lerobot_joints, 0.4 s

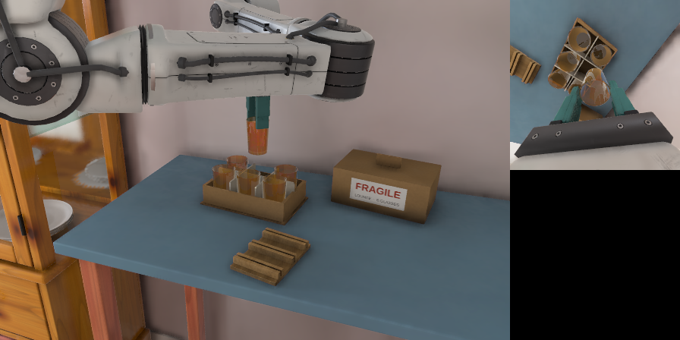R joints 48 86 -83 109 88 -98 107, 855 -17 183, 0 0 -100, 72 69 0, 52. Torso joints 408. Base. Camera 8 -416 461, 83 40 -39, 43 -90 0
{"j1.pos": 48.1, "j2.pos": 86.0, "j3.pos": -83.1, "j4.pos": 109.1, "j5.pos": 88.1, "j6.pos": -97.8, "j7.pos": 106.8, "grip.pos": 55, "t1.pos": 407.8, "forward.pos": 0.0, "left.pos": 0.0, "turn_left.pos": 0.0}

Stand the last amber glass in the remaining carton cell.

{"j1.pos": 51.1, "j2.pos": 84.8, "j3.pos": -83.9, "j4.pos": 111.7, "j5.pos": 87.4, "j6.pos": -97.7, "j7.pos": 106.3, "grip.pos": 49, "t1.pos": 408.0, "forward.pos": 0.1, "left.pos": -0.1, "turn_left.pos": 0.0}
